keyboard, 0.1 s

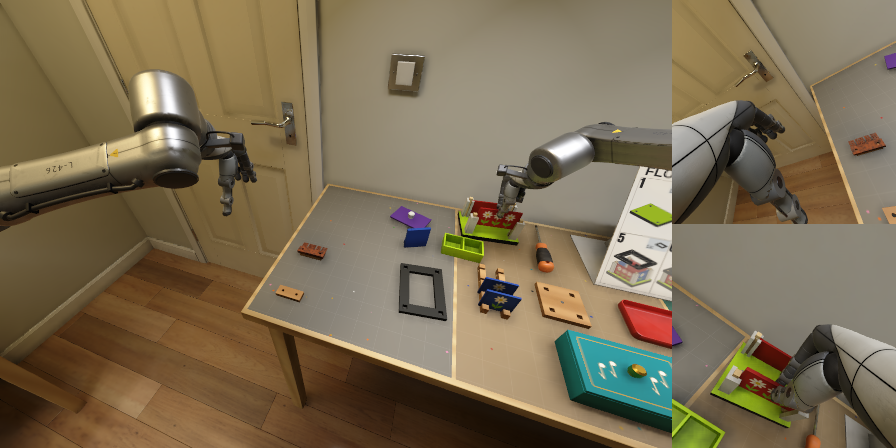R 456 463 589, -1 100 -4, 31 4 95, 0, tips 17 39 135, 18 56 136, 7 48 74, -11 45 65. L -203 327 478, 0 100 0, -7 0 -100, 104, tips 9 10 133, 25 -112 135, 7 -113 135, -11 -113 131. Camera 565, 0 66 75, 100 0 0

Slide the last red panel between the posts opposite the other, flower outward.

R> d1 f9 w1
